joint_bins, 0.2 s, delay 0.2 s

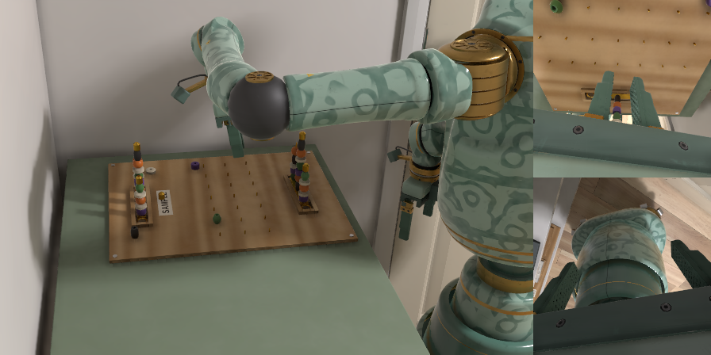R joints -7 4 -41 118 40 -130 86, 228 -60 715, 0 0 -100, 0 -100 0, 110. L joints 92 54 -87 99 131 -107 114, 475 270 955, -13 -13 -98, 59 -80 3, 21. Torso joints 312. Base. Camera -252 1215 1583, 49 -71 -50, -81 -59 3

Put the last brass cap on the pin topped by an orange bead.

128 128 128 128 128 128 128 255 117 126 135 111 99 140 89 50 128 128 128 128
